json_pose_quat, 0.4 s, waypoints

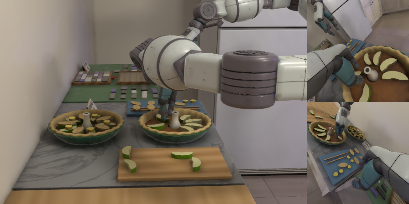R 595 -529 144, 0 0 -100, 87 49 0, 27, tips 21 25 153, 22 91 155, 9 55 93. L 698 -215 58, 0 0 -100, 45 89 0, 18, tips 21 -32 153, 23 -85 155, 9 -55 89. Camera 825 1078 513, -6 -95 -30, -100 6 0
{"right": {"position": [0.595, -0.529, 0.144], "rotation": [0.002, -0.505, -0.863, 0.001], "gripper": 0.027, "thumb": [0.021, 0.025, 0.153], "index": [0.022, 0.091, 0.155], "middle": [0.009, 0.055, 0.093]}, "left": {"position": [0.698, -0.215, 0.058], "rotation": [0.001, -0.232, -0.973, -0.002], "gripper": 0.018, "thumb": [0.021, -0.032, 0.153], "index": [0.023, -0.085, 0.155], "middle": [0.009, -0.055, 0.089]}}

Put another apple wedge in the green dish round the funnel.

{"right": {"position": [0.595, -0.528, 0.144]}, "left": {"position": [0.697, -0.158, 0.103], "rotation": [0.001, -0.198, -0.980, -0.003], "gripper": 0.017, "thumb": [0.021, -0.031, 0.153], "index": [0.023, -0.084, 0.155], "middle": [0.009, -0.055, 0.091]}}
